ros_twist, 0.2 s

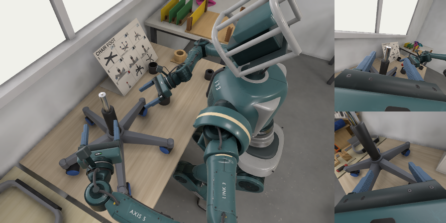R 425 86 234, 62 63 -46, 71 -71 -1, 98. L 381 384 419, 62 -79 -3, -79 -62 0, 78. Base. Camera 39 607 955, 28 -54 -79, -89 -46 0

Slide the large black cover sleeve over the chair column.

right_twist: {linear: {x: -0.028, y: -0.208, z: -0.105}, angular: {x: -0.07, y: 0.06, z: -0.32}}
right_gripper: {position: 0.098}
left_twist: {linear: {x: 0.000, y: 0.000, z: 0.000}, angular: {x: 0.00, y: 0.00, z: 0.00}}
left_gripper: {position: 0.078}
cmd_vel: {linear: {x: 0.000, y: 0.000}, angular: {z: 0.00}}
